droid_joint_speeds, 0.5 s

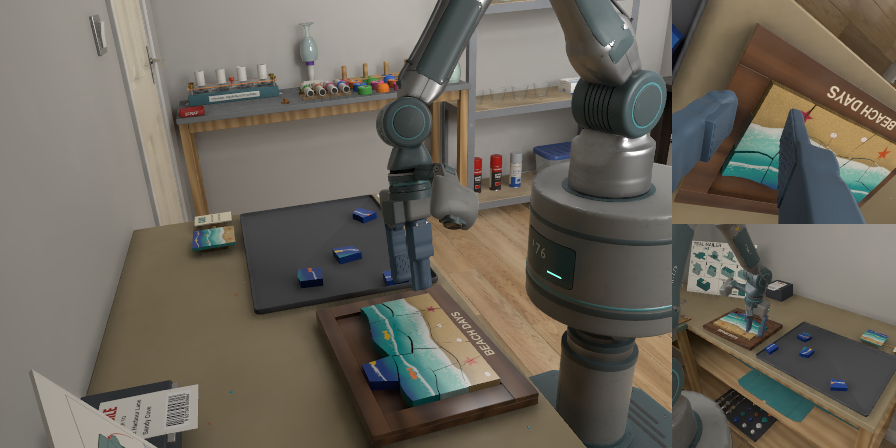R joints -11 31 113 26 34 -22, 525 158 64, 3 26 -97, -20 95 25, 39. Torso joints 90. Base. Camera 856 877 515, -25 -88 -40, -95 30 -8

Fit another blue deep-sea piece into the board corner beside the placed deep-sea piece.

[0.32, -0.08, 0.30, 0.31, -0.31, 0.01, 0.57, 0.000, 0.000, 0.000, 0.000]
